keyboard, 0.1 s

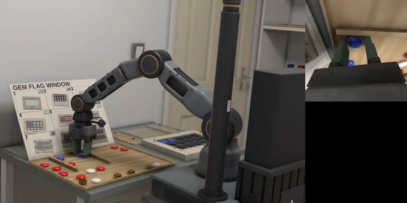R -236 532 1732, 2 100 -1, 87 -2 -50, 37. Base. Camera 561, 1 18 98, 100 -7 0

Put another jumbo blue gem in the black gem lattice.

> x11
